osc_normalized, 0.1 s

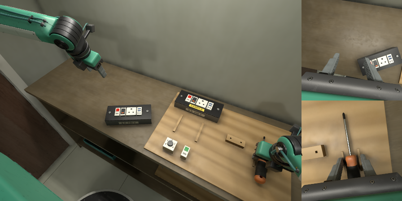R 574 -526 28, 27 0 -96, -2 -100 0, 44. L 540 173 224, 32 11 -94, 0 -99 -11, 62. Base. Camera 195 -291 635, 56 34 -76, 48 -88 -4

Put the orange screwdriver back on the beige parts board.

[0.000, 0.000, 0.000, 0.000, 0.000, 0.000, 0.20, 0.000, 0.000, 0.000, 0.000, 0.000, 0.000, -0.12, 0.000, 0.000, 0.000]
